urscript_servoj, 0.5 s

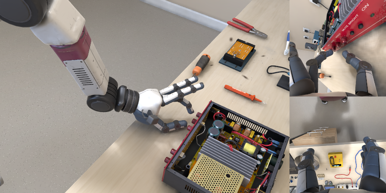R joints 153 11 71 105 -57 -73 -7, 509 25 151, 0 0 -100, 0 100 0, 126, tips 0 -75 145, 23 74 147, 0 74 147, -23 74 147. L joints 148 15 -26 109 5 56 35, 691 584 43, 76 55 -34, -5 -48 -88, 23, tips 0 21 145, 23 -103 129, 0 -20 146, -23 -103 129. Torso joints 73. Camera 868 85 630, -37 60 -71, 82 57 5
servoj([2.6684, 0.1866, 1.2427, 1.8293, -0.9898, -1.2679, -0.1242]) # right
rq_move(0) # right
set_thumb([0.000, -0.075, 0.145]) # right
set_index([0.023, 0.074, 0.147]) # right
set_middle([0.000, 0.074, 0.147]) # right
set_ring([-0.023, 0.074, 0.147]) # right
servoj([2.5870, 0.2690, -0.4467, 1.8968, 0.0871, 0.9702, 0.6037]) # left
rq_move(208) # left
set_thumb([0.000, 0.021, 0.145]) # left
set_index([0.023, -0.103, 0.129]) # left
set_middle([0.000, -0.020, 0.146]) # left
set_ring([-0.023, -0.103, 0.129]) # left
set_torso([0.073])

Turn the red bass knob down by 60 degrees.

servoj([2.5666, 0.2471, -0.4362, 1.8388, 0.1311, 0.9175, 0.5814]) # left
rq_move(207) # left
set_index([0.023, -0.103, 0.128]) # left
set_middle([0.000, -0.020, 0.147]) # left
set_ring([-0.023, -0.102, 0.129]) # left
